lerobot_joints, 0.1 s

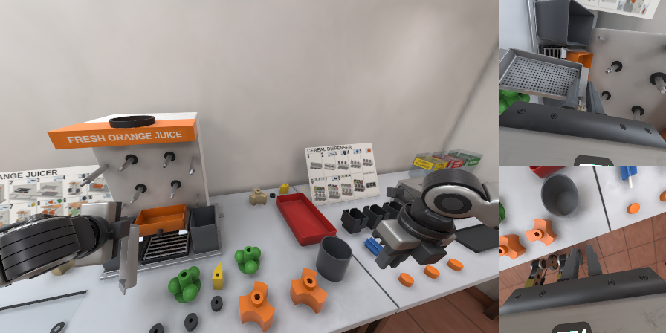R joints 101 86 -100 128 86 -84 -138, 352 -340 191, 15 0 -99, 0 -100 0, 15. L joints 55 69 -60 134 28 -77 -22, 480 274 232, 80 11 -59, 59 1 81, 14. Torso joints 397. Base. Camera 132 -8 543, 90 -8 -42, -9 -100 0
{"right_j1.pos": 101.3, "right_j2.pos": 85.6, "right_j3.pos": -100.3, "right_j4.pos": 127.5, "right_j5.pos": 85.6, "right_j6.pos": -83.8, "right_j7.pos": -138.1, "right_grip.pos": 14, "left_j1.pos": 54.8, "left_j2.pos": 68.6, "left_j3.pos": -59.8, "left_j4.pos": 133.8, "left_j5.pos": 28.1, "left_j6.pos": -77.1, "left_j7.pos": -21.8, "left_grip.pos": 13, "t1.pos": 397.1, "forward.pos": 0.0, "left.pos": 0.0, "turn_left.pos": 0.0}

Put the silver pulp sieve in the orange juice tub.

{"right_j1.pos": 101.3, "right_j2.pos": 85.6, "right_j3.pos": -100.3, "right_j4.pos": 127.5, "right_j5.pos": 85.6, "right_j6.pos": -83.8, "right_j7.pos": -138.1, "right_grip.pos": 14, "left_j1.pos": 58.5, "left_j2.pos": 63.5, "left_j3.pos": -63.8, "left_j4.pos": 132.6, "left_j5.pos": 26.7, "left_j6.pos": -80.8, "left_j7.pos": -37.5, "left_grip.pos": 0, "t1.pos": 397.1, "forward.pos": -0.1, "left.pos": 0.0, "turn_left.pos": 0.0}
